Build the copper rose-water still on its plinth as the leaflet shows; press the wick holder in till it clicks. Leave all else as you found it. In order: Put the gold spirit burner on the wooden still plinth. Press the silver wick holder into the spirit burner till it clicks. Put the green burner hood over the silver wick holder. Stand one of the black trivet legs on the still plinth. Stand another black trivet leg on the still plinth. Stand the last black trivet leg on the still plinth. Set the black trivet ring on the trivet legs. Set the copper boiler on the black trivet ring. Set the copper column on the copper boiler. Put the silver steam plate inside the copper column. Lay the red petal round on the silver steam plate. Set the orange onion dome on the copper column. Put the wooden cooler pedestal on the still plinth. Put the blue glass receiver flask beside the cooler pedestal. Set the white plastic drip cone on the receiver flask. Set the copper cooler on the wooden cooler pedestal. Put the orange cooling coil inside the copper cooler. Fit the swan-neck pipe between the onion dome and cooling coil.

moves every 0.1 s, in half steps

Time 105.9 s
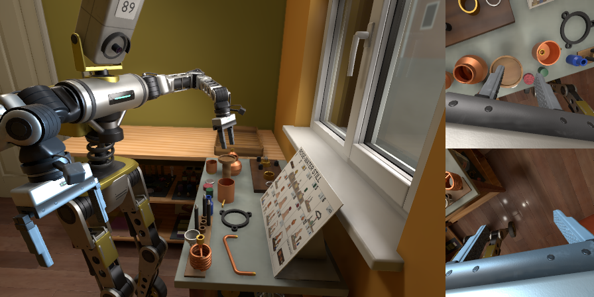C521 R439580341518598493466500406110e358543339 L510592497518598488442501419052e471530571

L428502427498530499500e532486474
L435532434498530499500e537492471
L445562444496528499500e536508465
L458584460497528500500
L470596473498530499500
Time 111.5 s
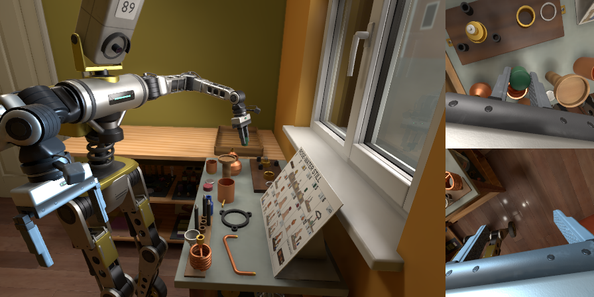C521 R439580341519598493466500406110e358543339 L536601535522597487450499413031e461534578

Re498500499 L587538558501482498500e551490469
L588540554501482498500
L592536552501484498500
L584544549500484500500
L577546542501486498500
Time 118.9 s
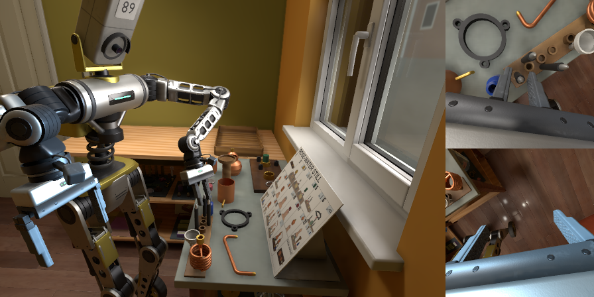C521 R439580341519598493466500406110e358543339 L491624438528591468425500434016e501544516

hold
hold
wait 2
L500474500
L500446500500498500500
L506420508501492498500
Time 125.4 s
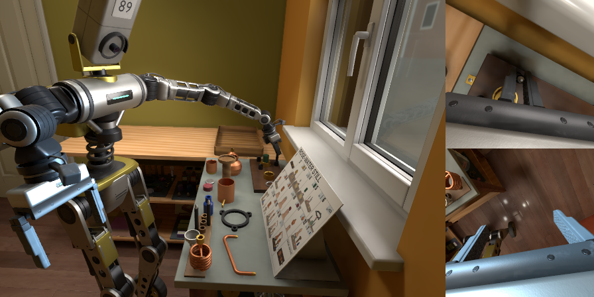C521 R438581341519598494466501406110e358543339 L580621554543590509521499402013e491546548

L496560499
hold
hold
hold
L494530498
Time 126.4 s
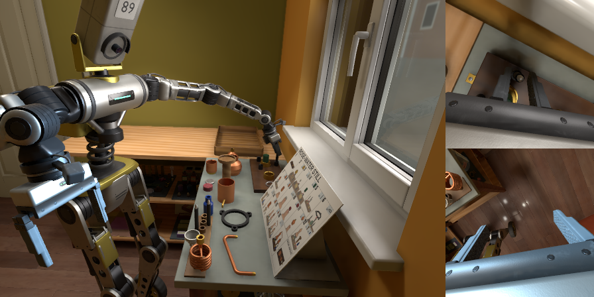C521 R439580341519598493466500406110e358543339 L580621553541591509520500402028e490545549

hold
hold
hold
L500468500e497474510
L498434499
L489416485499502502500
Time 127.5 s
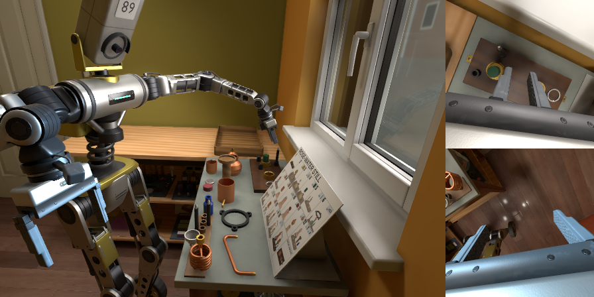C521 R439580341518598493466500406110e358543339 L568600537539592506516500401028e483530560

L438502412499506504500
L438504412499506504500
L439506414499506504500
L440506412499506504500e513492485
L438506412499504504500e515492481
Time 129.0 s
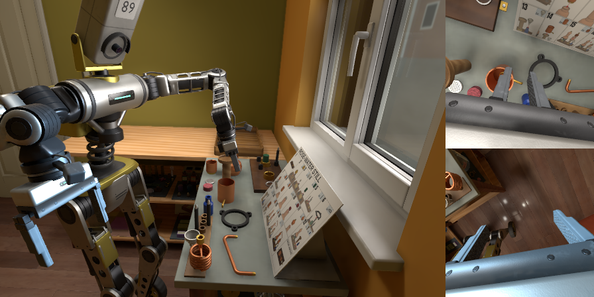C521 R439580341519598493466500406110e358543339 L518603465531595500502500400028e498527532

L439504414500506503500e519504414
L439506414502506504500e514506411
L439508414499506504500e507510407
L441512415499506504500e501514408
L444516420e496518411
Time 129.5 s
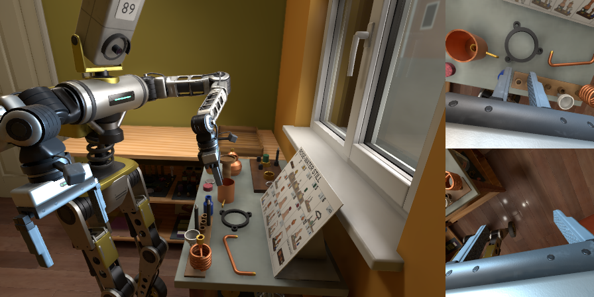C521 R439580341518598493466500406110e358543339 L502605441527596499496500400028e502529508

L456528438500504503500e493522427
L471536460
L485524480499502502500
hold
L500500500
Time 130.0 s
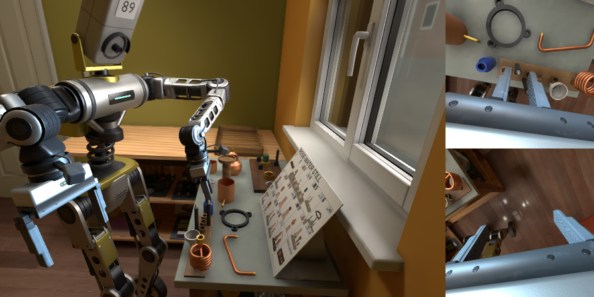C521 R439580341519598493466500406110e358543339 L495611431526597499494500400028e500533496

hold
hold
hold
L500518500
L502538501
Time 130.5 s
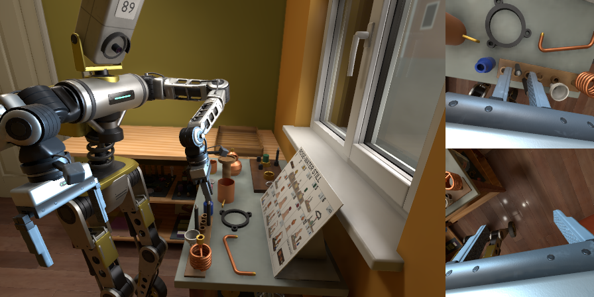C521 R439580341519598493466500406110e358543339 L495614431526597499494500400028e500534496

L502546501
L500546500
L500540500498500499500
L500528500
L500516500
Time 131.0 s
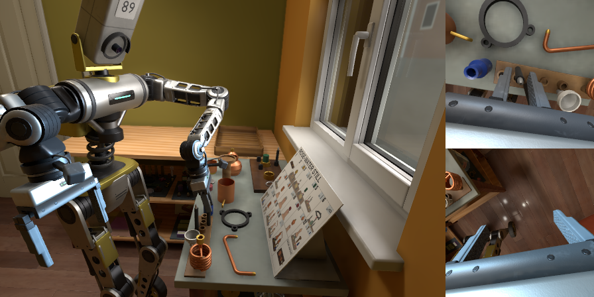C521 R439580341519598493466500406110e358543339 L495624431526597498494500400028e500541495

hold
hold
L500500500500500500472
hold
hold
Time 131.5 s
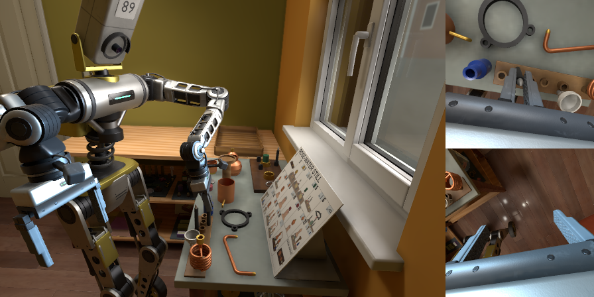C521 R439580341519598493466500406110e358543339 L495624431526596498494500400013e500542495

hold
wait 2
L500472500e503476503
L505448507
L530446530500496500500
L558458558500492500500
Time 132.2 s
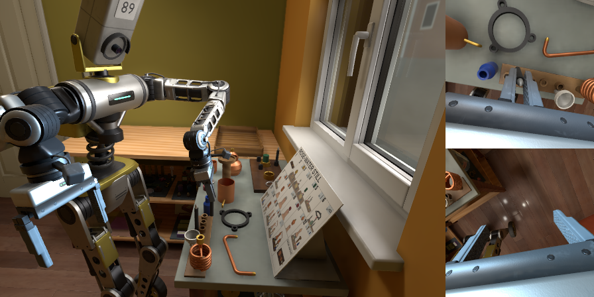C521 R439580341519598493466500406110e358543339 L499615435526597499496500400013e501536499

L575470572500490500500
L578480575500488500500e503480578
Re500500500 L577486576500488500500e499482574
L579490578500490500500e494486570
L580492579502490501500
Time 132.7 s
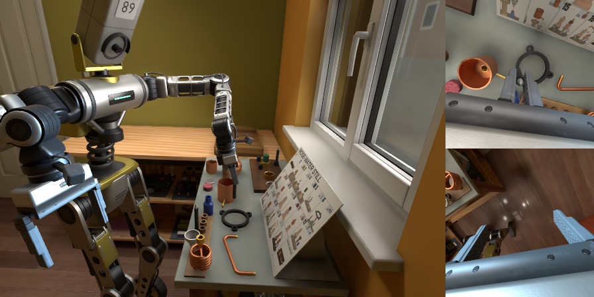C521 R439580341519598493466500406110e358543339 L521610457526597501506499400013e501531521

L579488580501490498500
L575490582501490498500
L571490584500490500500
L564490589500490500500e482496553
L560490594501488498500e478492555
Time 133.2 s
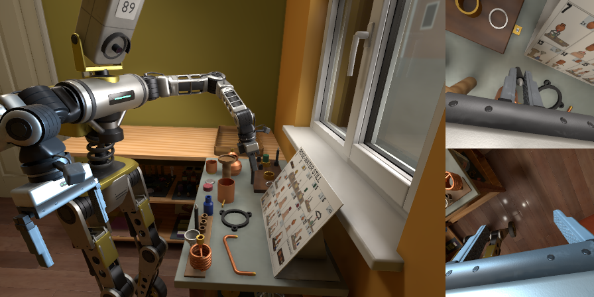C521 R439580341519598493466500406110e358543339 L540608481526597504516500401013e497530538

L553490596501488498500e477498553
L549490598500490500500e474500554
L543490602500490500500e473496548
L536490605500490500500
L530488605500490500500
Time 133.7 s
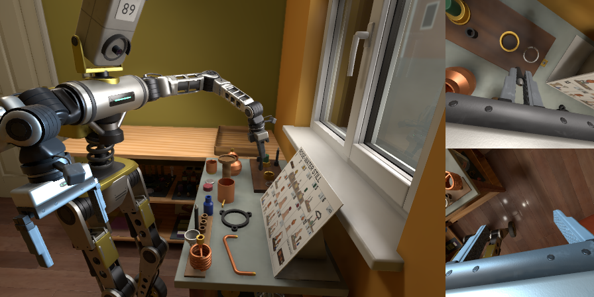C521 R439580341519598493466500406110e359544339 L551605509525597506525499403013e489530552

L526488607501490498500
L519492609501488498500
L513492610500488500500e467502540
L511492610500490500500e469496534
L511492610500490500500
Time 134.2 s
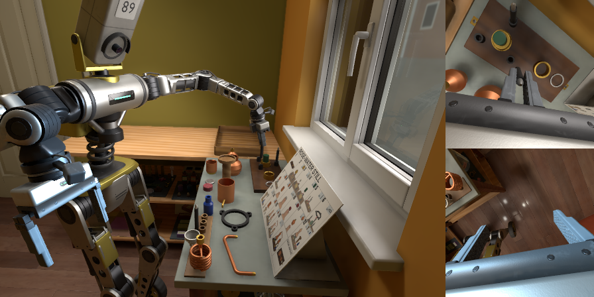C521 R439580341519598493466500406110e358543339 L555603539525597508535499406013e480530563

L511496610500490500500
L511504610501490498500
L509520603503490500500
L507532589502490501500
L507542558500492500500
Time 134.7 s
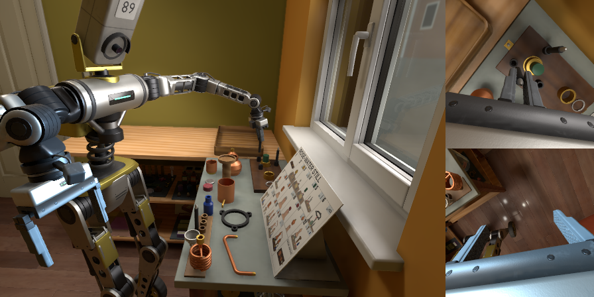C521 R439580341519598493466500406110e358543339 L558608566523597511544500410013e476533567

L504544527
L499528507
hold
L498500499
hold
hold
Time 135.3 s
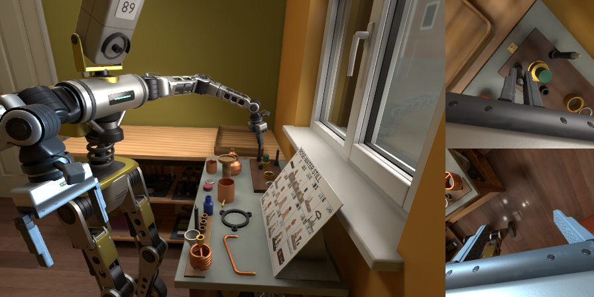C521 R439580341519598493466500406110e358543339 L558613568524597511544500410013e477535566

L501502498
L501508498
L501512498
L500514500
L500518500
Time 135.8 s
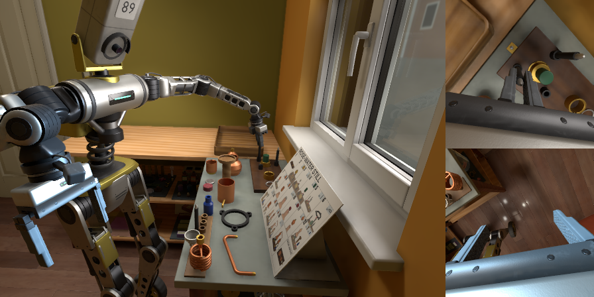C521 R439580341519598493466500406110e358543339 L558616568524597511544500410013e478536566

L500520500
L500524500
L500534500
L500540500e512504489
L500546500e513506487
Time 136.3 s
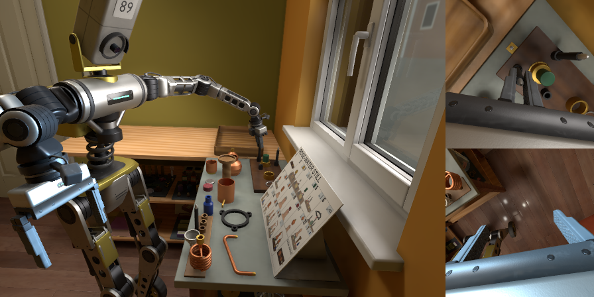C521 R438581341519598494466500406110e358543339 L558617567524596512545500411013e479537564

L500550500e508518491
L500556500e508522491
L500552500
hold
hold
hold
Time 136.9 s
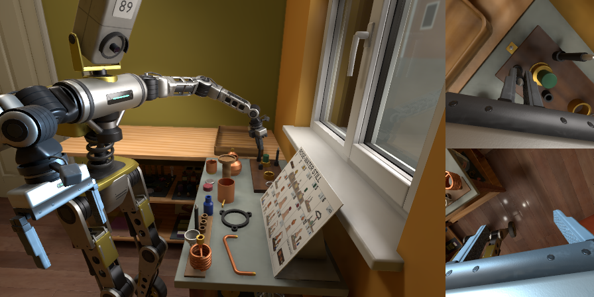C521 R438581341519598494466500406110e358543339 L558620567524596512545500411013e480538563

L500544500
L500548500
L500546500
hold
hold
L500546500
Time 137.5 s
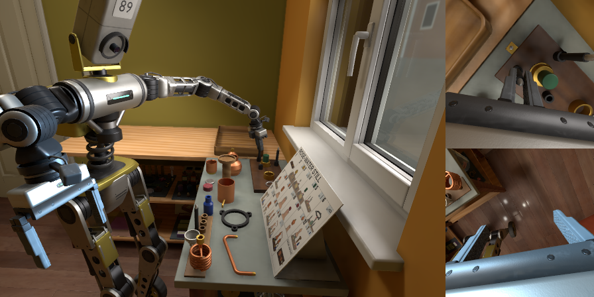C521 R438581341519598494466500406110e358543339 L558621567524596512545500411013e480538563

L500550500
hold
L498550499
hold
hold
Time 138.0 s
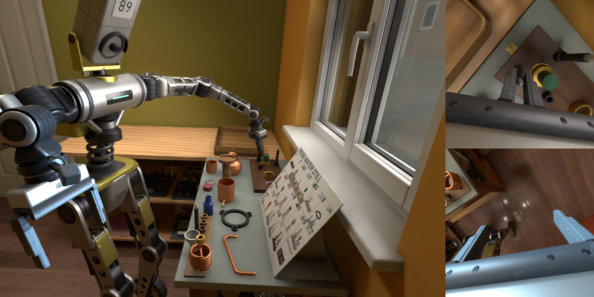C521 R438581340519598494466501406110e358543339 L558621567525596512545500411013e480539563

L498526499
L498506499497502503515
L498502499
hold
hold
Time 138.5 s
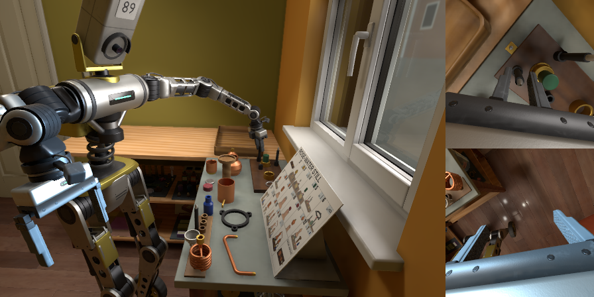C521 R439580341519598493466500406110e358543339 L558622567524596511544500410028e480538564

hold
L500500500
hold
hold
hold
L500468500
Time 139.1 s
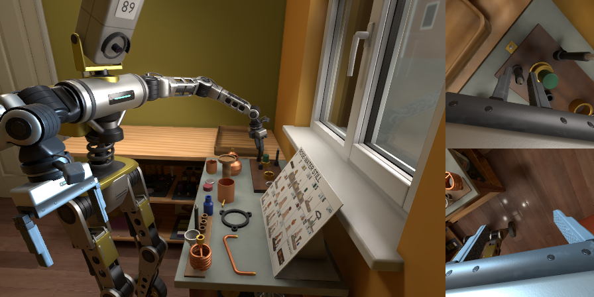C521 R439580341519598493466500406110e358543339 L558621567524596511544499410028e479538564

L498436499
L491418482499502502500
L481420461499502504500
L467440436499504504500
L456466418499504504500e481486513
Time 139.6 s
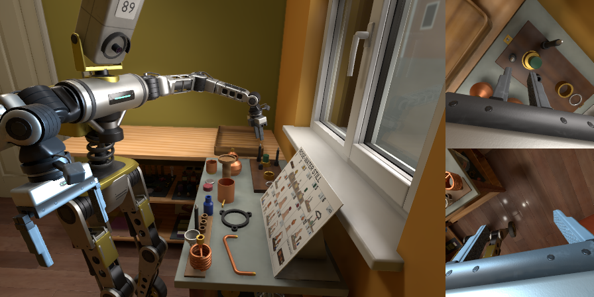C521 R439580341518598493466500406110e358543339 L554602559522597510542500409028e473533570

L452486411498504506500e491488505
L450496407498504506500
L450502404498506506500
L451504405496506505500
L450506407496504505500
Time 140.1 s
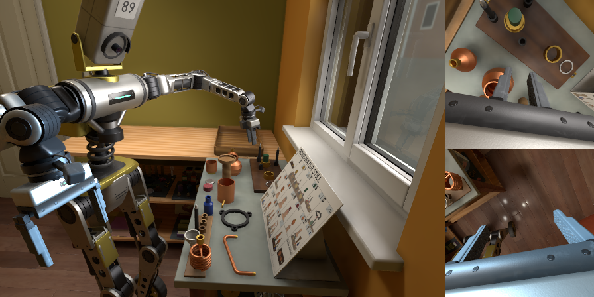C521 R439580341518598493466500406110e358543339 L541601534519598507538500408028e473531570

L451506405498504506500e521492481
L451504405498506506500e529488474
L451504405498506506500
L448506406498504506500
L450506407499504504500
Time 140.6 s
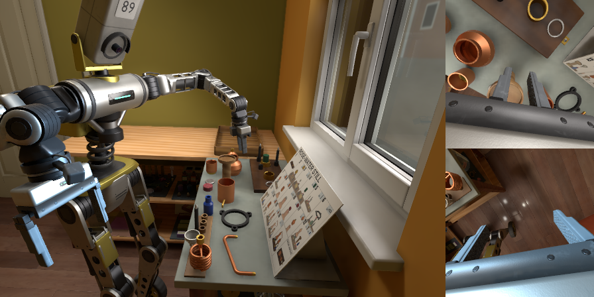C521 R439580341519598493466500406110e358543339 L527602507514599505534500406028e481529563

L451504405499506504500e541490451
L451504405498506506500e543488442
L450504407498504506500
L450504407496504505500
L450506407496506505500
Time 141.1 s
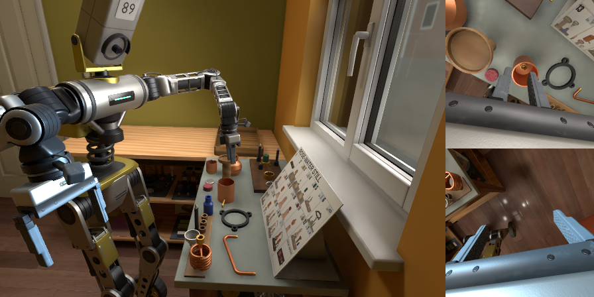C521 R439580341519598493466500406110e359543339 L514603481510599503530500405028e492528547

L451504405498506506500
L451504405498504506500e532498417
L450504407499504504500e527498411
L450504407499504504500e521502408
L450506407498506506500
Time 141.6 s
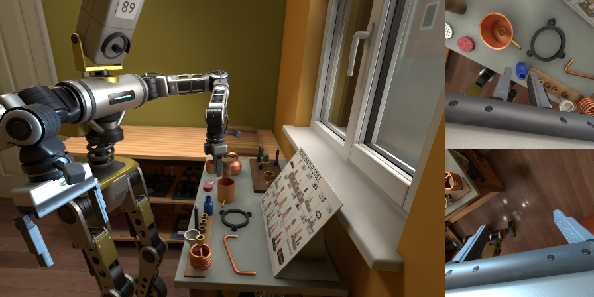C521 R439580341518598493466500406110e358543339 L500604455506600502526500403028e501528523

L451506408498506506500
L451508408499504504500
L453510407497504503500
L453516412496506505500e488514410
Re500506500 L464528434e488518430
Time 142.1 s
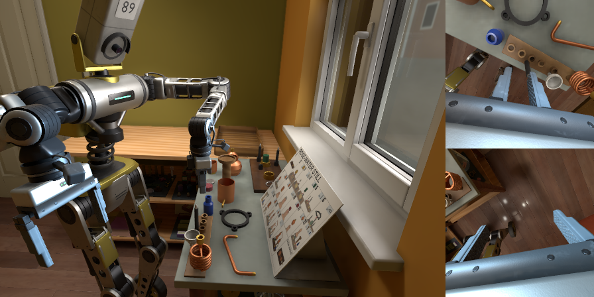C521 R439580341518598493466500406110e359543339 L487607430501600500521500402028e501532498

L477534455499502502500
L489524478
hold
L500500500
hold
L500502500
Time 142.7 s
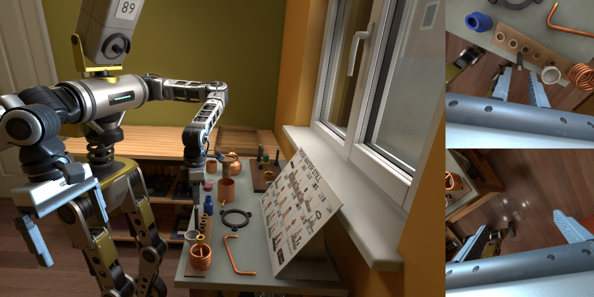C521 R439580341519598493466500406110e359544339 L484612424500600500520500402028e499536491

L502518501
L502536501
L500544500
L500546500
L500540500
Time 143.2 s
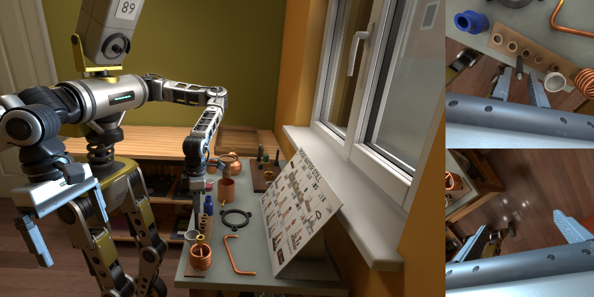C521 R439580341519598493466500406110e359544339 L484621424500600500520500402028e499541490

L500528500
L500514500
L500504500
hold
L500500500500500500472
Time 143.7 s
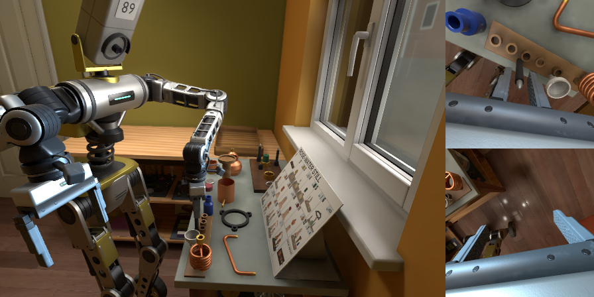C521 R439580341519598493466500406110e359544339 L484625424500600500520500402028e498544490

L500500500
hold
hold
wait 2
L500474500
L505446504e506460508
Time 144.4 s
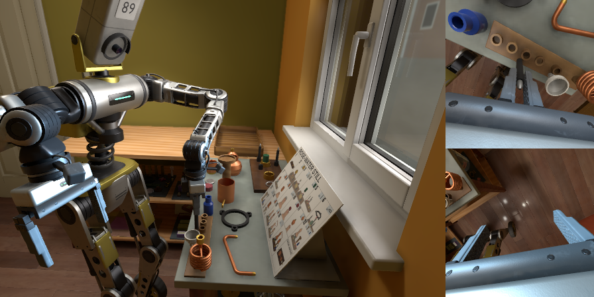C521 R439580341518598493466500406110e359544339 L484621424500600500520500402013e498543490

L526430519500498500500e511452525
L549430535502496501500
L569448552502494501500
L583470560500494500500
L589486565500496500500
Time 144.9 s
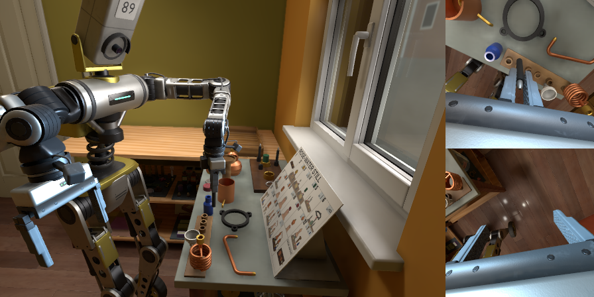C521 R439580341519598493466500406110e359544339 L501607437500600500524500403013e502533504

L590492567500494500500e503494562
L590498567500494500500e500492557
L587500567500494500500
L584500571500494500500
L581500575501494498500
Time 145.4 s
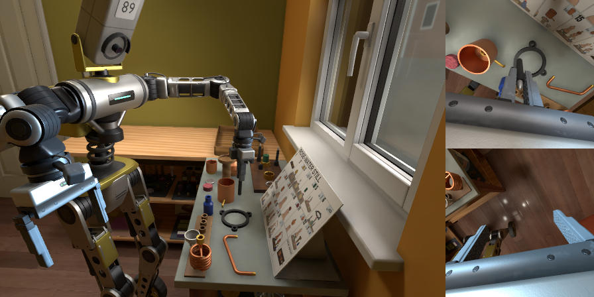C521 R439580341519598493466500406110e359544339 L525607456500600500530500404013e501533520

L576500581501494498500
L569500586500494500500e489496548
L563498591500494500500
L557498594
L551500599501496498500
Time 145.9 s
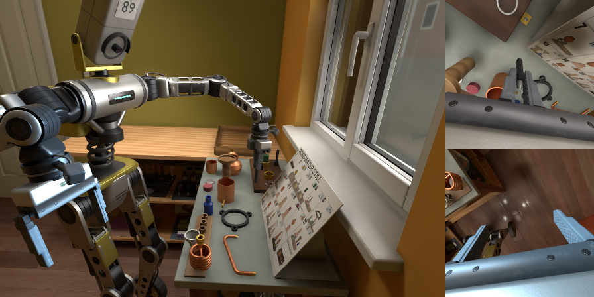C521 R439580341519598493466500406110e359543339 L542607481500600500534500406013e498533533

L543500602501494498500
L536498605500494500500
L530500608500494500500e479498550
L525500608500494500500e477496546
L520500607500494500500e476498545
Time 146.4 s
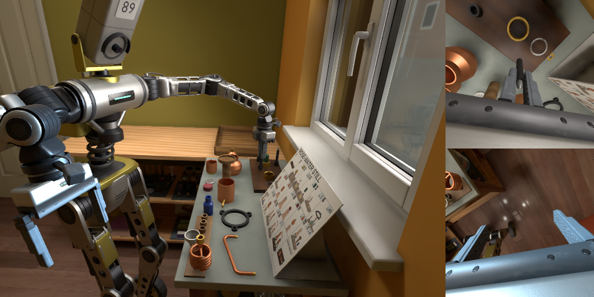C521 R439580341519598493466500406110e358544339 L550607510500600499539500408013e492534547

L520500607500494500500e477502538
L520502607501494498500e478502533
L519508606501494498500
L516514596500494500500
L512524570
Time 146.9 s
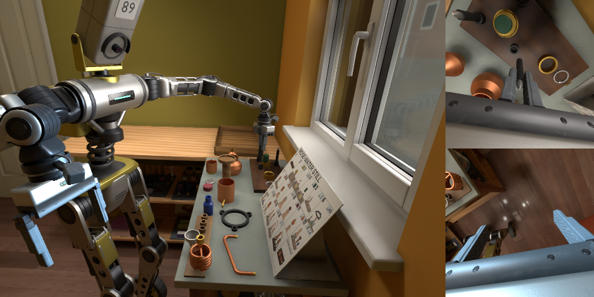C521 R439580341519598493466500406110e359543339 L555610538500600499544499410013e487536555

L508530540
L504522517
hold
hold
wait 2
L500502500
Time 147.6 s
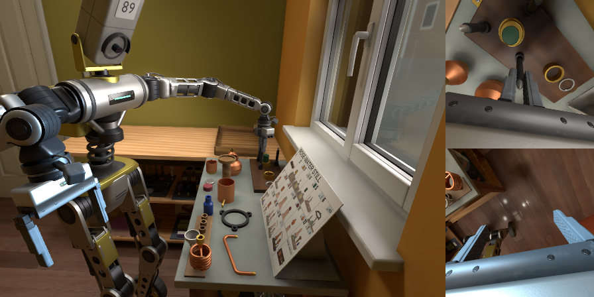C521 R439580341519598493466500406110e359543339 L556613542500600500544499410013e487538555

L501508498
L501512498
L500516500
L498518499
L498520499
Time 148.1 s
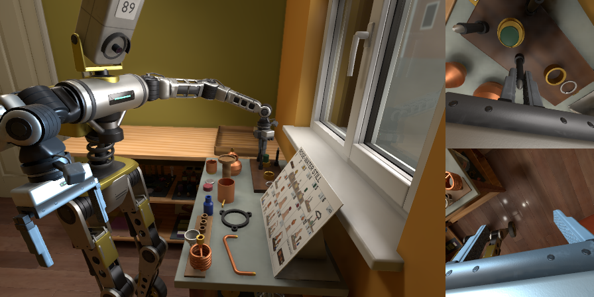C521 R439580341519598493466500406110e359543339 L556617541500600500544499410013e488539554

L500524500
L500532500500500500500
L500540500
L500546500
L500552500
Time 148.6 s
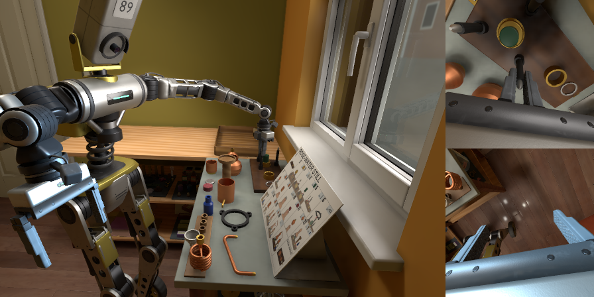C521 R438581341519598494466500406110e358543339 L556618541501600500545500411013e489541552

L499554502
L499550502
hold
hold
hold
L498544499
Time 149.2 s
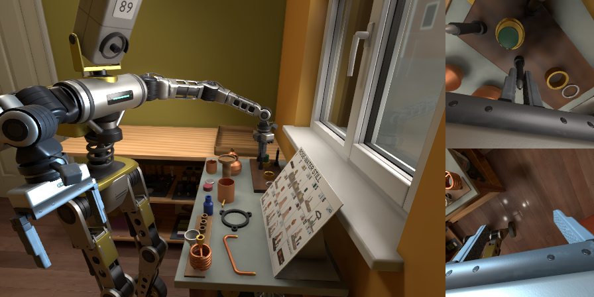C521 R438581341519598494466500406110e358544339 L556620541501600500545500411013e489542552

L498548499
hold
L500542500
hold
hold
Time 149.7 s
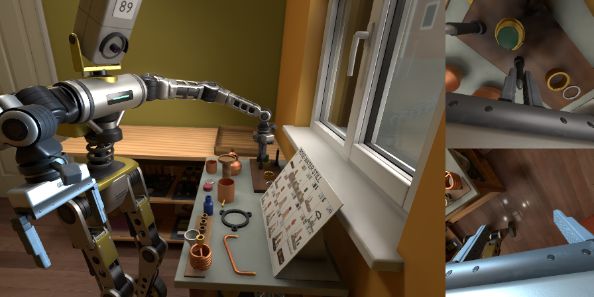C521 R438581341519598494466500406110e358543339 L556622541501600500545500411013e489543551

L498546499
L498550499
hold
hold
L498524499
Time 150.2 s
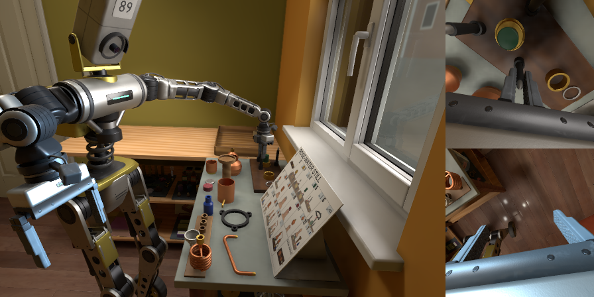C521 R438580341519598494466500406110e359543339 L556622541502600500545500411013e489543551

L497506500499502502515
L498502499e500490503
L498500499499500502500
hold
hold
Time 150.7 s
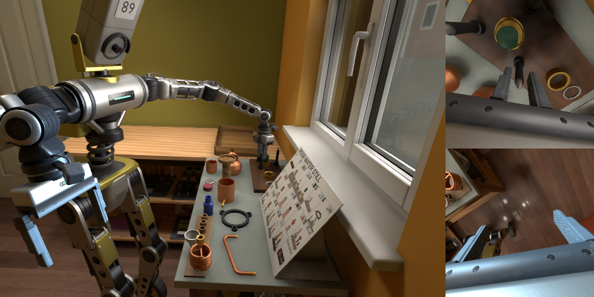C521 R439580341519598493466500406110e359543339 L556622541501600500545500410028e489541552

hold
hold
hold
L500470500
L498438499
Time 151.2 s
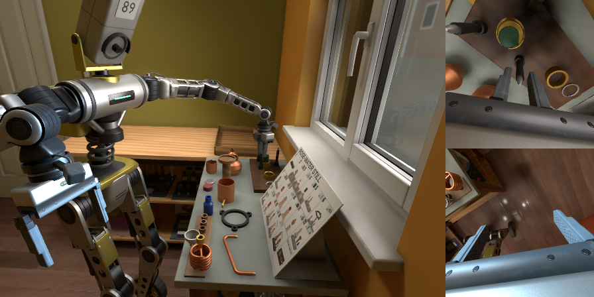C521 R439580341518598493466500406110e359543339 L556617541501600500545500410028e489540553

L497416487
L492414472500500500503
L482434444500502500500
L475464420
L471492406e509486486
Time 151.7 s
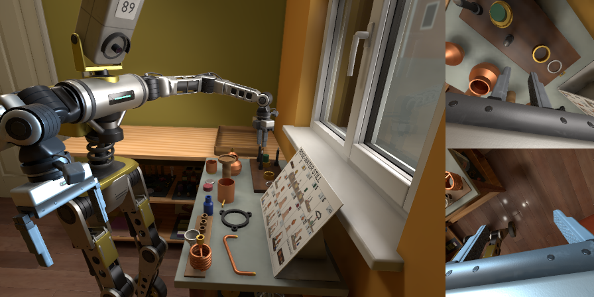C521 R439580341519598493466500406110e359543339 L552601527501600500544500410031e486533557

L469510402500502503500
L469522402
L469528405
L471530406498502499500
L471530406
